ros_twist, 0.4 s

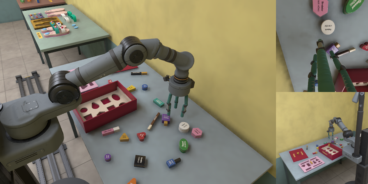R 694 -111 52, 1 -1 -100, -66 -75 0, 63. Base. Camera 152 -615 755, 41 66 -63, 85 -53 0

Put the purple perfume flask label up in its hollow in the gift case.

twist: {linear: {x: -0.059, y: 0.012, z: 0.000}, angular: {x: 0.00, y: 0.01, z: 0.08}}
gripper: {position: 0.063}
cmd_vel: {linear: {x: 0.000, y: 0.000}, angular: {z: 0.000}}
